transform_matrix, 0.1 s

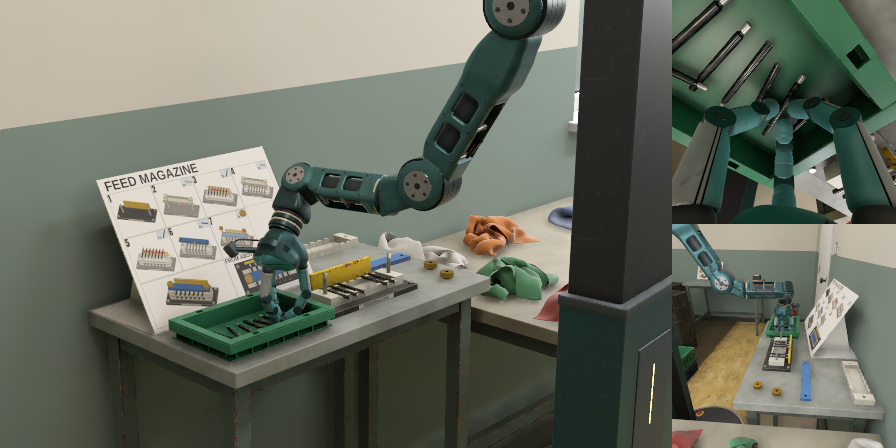R 486 134 22, -1 4 -100, 13 -99 -4, 12, tips 0 -15 152, 12 7 151, -12 7 151. Base. Camera -785 1507 707, 61 -74 -27, -77 -64 0
matrix: 0.991 0.130 -0.006 0.486 0.130 -0.991 0.044 0.134 0.000 -0.044 -0.999 0.022; gripper: 0.012; thumb: 0.000 -0.015 0.152; index: 0.012 0.007 0.151; middle: -0.012 0.007 0.151
base: 0.000 0.000 0.000

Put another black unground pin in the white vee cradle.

matrix: 0.991 0.131 -0.008 0.486 0.131 -0.990 0.045 0.134 -0.002 -0.045 -0.999 0.018; gripper: 0.006; thumb: 0.000 -0.011 0.150; index: 0.008 0.005 0.149; middle: -0.008 0.005 0.149
